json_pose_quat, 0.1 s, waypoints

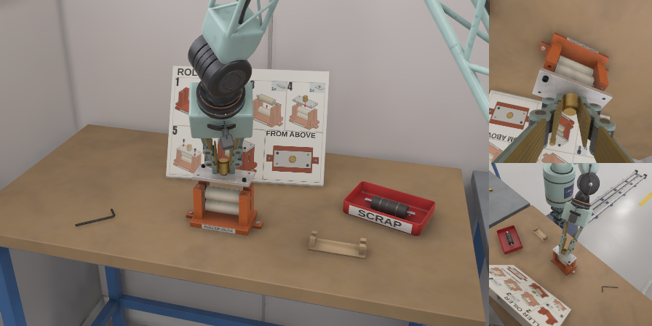R 649 -558 156, 16 -52 -84, 95 30 0, 25. Camera 301 475 721, 25 -85 -46, -96 -28 0
{"arm": {"position": [0.649, -0.558, 0.156], "rotation": [0.229, 0.565, 0.774, -0.168], "gripper": 0.025}}

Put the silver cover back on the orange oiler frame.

{"arm": {"position": [0.649, -0.560, 0.142], "rotation": [0.229, 0.567, 0.774, -0.166], "gripper": 0.000}}
